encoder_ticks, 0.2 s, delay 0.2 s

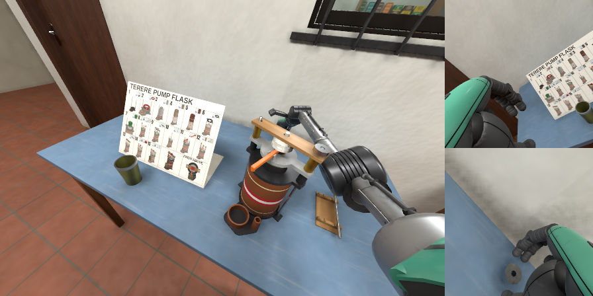R joints 76 35 -22 29 30 -55 9, 706 -550 25, 0 0 -100, 88 -47 0, 48, tips 15 15 124, 24 78 126, 6 78 125, -10 40 66, -22 39 59. L joints 89 87 -21 100 116 -87 -10, 427 373 469, 29 -20 -94, -76 54 -35, 40, tips 15 -19 124, 24 -74 126, 6 -74 125, -10 -41 66, -21 -39 60. Torso joints 160. Base. Head -19 27. Camera 191 -29 469, 71 -29 -64, -31 -95 8
2910,2451,1799,2383,2391,1425,2152,48,15,15,124,24,78,126,6,78,125,-10,40,66,-22,39,59,3060,3034,1812,3181,3366,1053,1932,40,15,-19,124,24,-74,126,6,-74,125,-10,-41,66,-21,-39,60,160,0,0,2048,1835,2357

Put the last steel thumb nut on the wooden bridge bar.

2918,2440,1798,2345,2390,1451,2140,46,15,17,124,24,76,126,6,77,125,-10,40,65,-21,39,59,3061,3033,1812,3180,3365,1053,1932,40,15,-19,124,23,-74,126,6,-74,125,-10,-41,66,-21,-39,60,160,0,0,2048,1835,2357
